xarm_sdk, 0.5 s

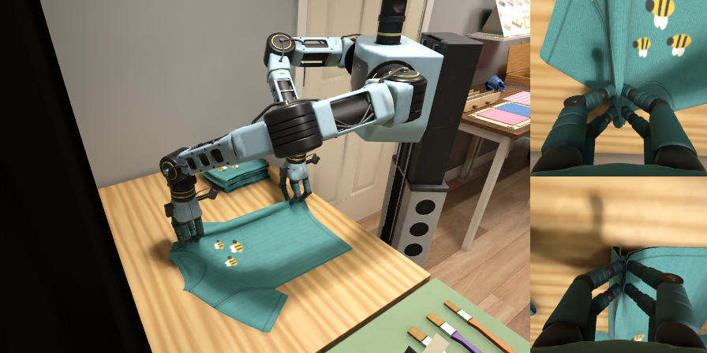R 284 71 56, 1 -1 -100, -60 80 -1, 1, tips 18 0 130, 19 18 130, -19 15 130, -19 -2 130. L 561 284 56, 1 0 -100, -61 79 -1, 0, tips 19 7 131, 19 -9 131, -19 -7 132, -19 10 132. Base. Camera 323 979 651, 5 -87 -50, -100 -5 0
right.set_servo_cartesian([283.6, 71.3, 55.9, -179.2, 0.0, -142.8])
right.set_gripper_position(9)
right.move_thumb(18.2, 0.1, 129.7)
right.move_index(18.6, 17.6, 130.0)
right.move_middle(-18.6, 14.8, 129.9)
right.move_ring(-18.6, -2.2, 129.7)
left.set_servo_cartesian([561.2, 284.1, 55.8, -179.5, 0.4, -142.4])
left.set_gripper_position(1)
left.move_thumb(18.6, 7.1, 131.1)
left.move_index(18.6, -9.3, 131.2)
left.move_middle(-18.6, -6.7, 131.9)
left.move_ring(-18.6, 9.6, 131.8)
base.move(0.0, 0.0, 0.0)

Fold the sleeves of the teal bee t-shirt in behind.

right.set_servo_cartesian([300.4, 60.8, 99.5, -176.9, -0.1, -141.4])
right.set_gripper_position(0)
right.move_thumb(18.5, 21.1, 115.0)
right.move_index(18.6, -17.4, 110.3)
right.move_middle(-18.6, -18.1, 110.1)
right.move_ring(-18.6, 28.4, 106.0)
left.set_servo_cartesian([572.1, 281.2, 100.0, -177.3, 0.5, -140.7])
left.set_gripper_position(0)
left.move_thumb(18.5, -17.3, 115.9)
left.move_index(18.6, 26.5, 106.0)
left.move_middle(-18.6, 29.0, 105.0)
left.move_ring(-18.6, -26.5, 105.9)
base.move(0.0, -0.1, 0.0)
